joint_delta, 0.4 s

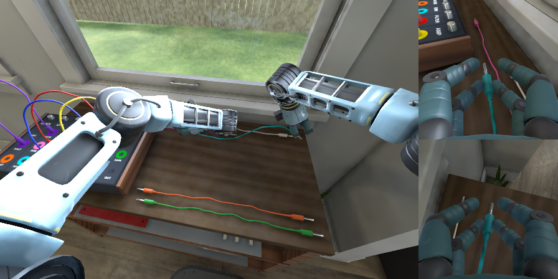R joints 98 19 -107 68 -105 97 33, 600 -217 118, 14 -51 -85, -97 -25 -1, 23, tips 19 -19 131, 19 19 131, -19 13 134, -19 -12 134. L joints 91 3 -126 61 -120 102 43, 600 219 78, 29 85 -43, 95 -32 2, 23, tips 19 20 131, 19 -19 131, -19 -13 133, -19 12 134. Torso joints 598. Base. Camera 133 13 536, 65 12 -75, 18 -98 0

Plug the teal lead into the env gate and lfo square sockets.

R563549623519645572536501t500499500i500501500m500482492r500516493 L664696676733763524582501t500499500i500500500m500518493r500483493 B500500500
